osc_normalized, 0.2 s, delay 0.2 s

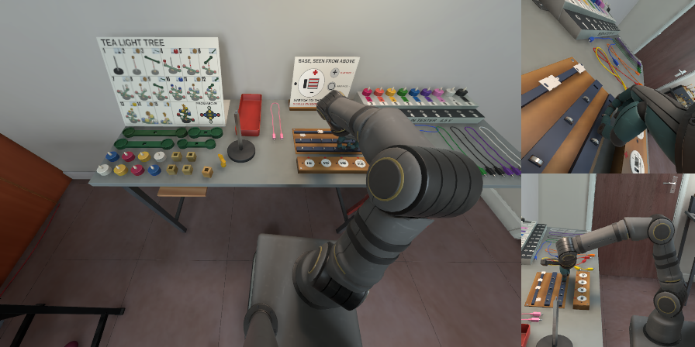R 461 -99 8, 0 -4 -100, 5 -100 4, 0, tips 15 32 89, 16 44 91, 6 36 60. Base. Camera 11 165 478, 56 5 -83, 9 -100 0

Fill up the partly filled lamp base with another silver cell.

[0.000, 0.000, 0.000, 0.000, 0.000, 0.000, 1.00, 0.000, 0.000, 0.000, 0.000, 0.000, 0.000, 0.000, 0.000, -0.014, 0.000, 0.000, 0.000]
